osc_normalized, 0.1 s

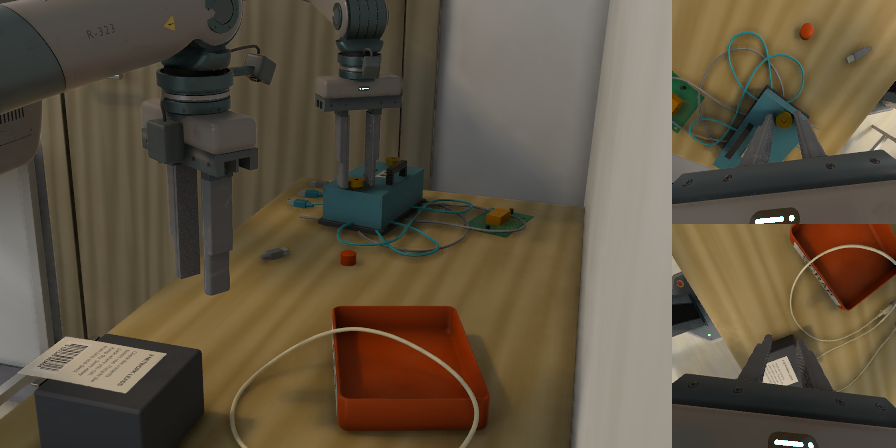R 561 -186 143, -1 0 -100, 89 -46 -1, 42. L 534 365 87, 0 0 -100, -77 -64 0, 35. Base. Camera 944 -843 466, -32 88 -34, 94 35 2

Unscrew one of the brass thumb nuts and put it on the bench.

[0.000, 0.000, 0.000, 0.000, 0.000, 0.000, 0.35, 0.000, 0.000, 0.000, -0.002, 0.001, -0.316, 0.46, 0.000, 0.000, 0.000]
